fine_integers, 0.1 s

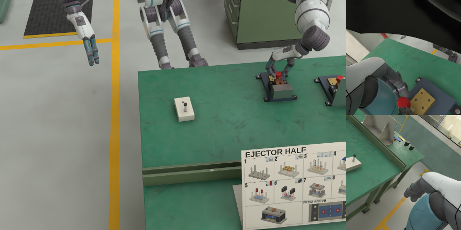R 540 -605 264, 0 0 -100, 100 0 0, 119, tips 21 -14 152, 30 130 154, 6 130 155. L 822 183 86, 1 -1 -100, 58 81 0, 18, tips 23 -38 153, 34 -76 154, 9 -78 154. Base. Camera 1981 -801 1326, -65 25 -72, 39 92 -2
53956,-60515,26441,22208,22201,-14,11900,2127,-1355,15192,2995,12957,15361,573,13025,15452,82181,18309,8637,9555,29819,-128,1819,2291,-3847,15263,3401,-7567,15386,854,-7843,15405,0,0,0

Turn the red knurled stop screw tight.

53996,-60515,26429,22219,22211,15,11900,2125,-1353,15192,2996,12954,15362,572,13023,15453,82468,18226,8753,16060,26974,93,328,1976,-6506,14272,3132,-6235,14894,772,-6396,14780,-2,-5,-3
